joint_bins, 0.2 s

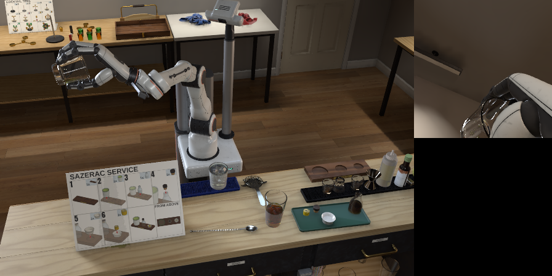R joints 29 16 58 -130 70 79, 531 -530 681, 8 -98 -18, -18 -20 96, 64, tips 21 21 176, 30 106 178, 6 108 178, -17 99 173, -39 102 155. Torso joints 578. Base. Camera 1838 -347 1305, -80 17 -58, 20 98 0

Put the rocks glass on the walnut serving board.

128 127 129 129 133 144 92 128 128 128 128 128 128 128 128 128 128 128 128 128 128 128 128 128 128 128
